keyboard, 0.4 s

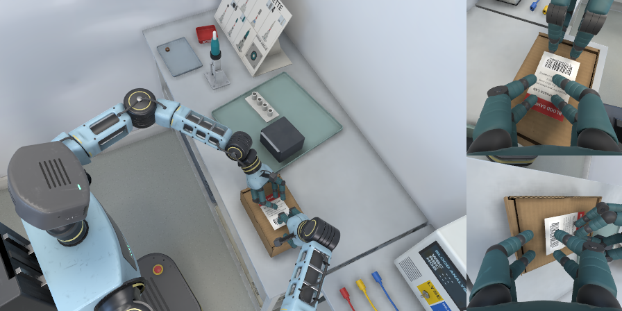R 165 1062 386, -21 88 42, -38 -47 80, 30, tips 19 -24 132, 19 23 131, -19 23 131, -19 -23 131. L 128 1068 475, 52 74 -44, -67 3 -74, 22, tips 19 19 131, 19 -19 131, -19 -19 131, -19 19 131. Base. Camera 1174, 0 86 51, 100 0 0

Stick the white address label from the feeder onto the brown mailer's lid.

R> d16 r36 s53 z19 thumb 0 -2 0 index 0 2 0 middle 0 1 0 ring 0 -2 0 L> d2 r3 s5
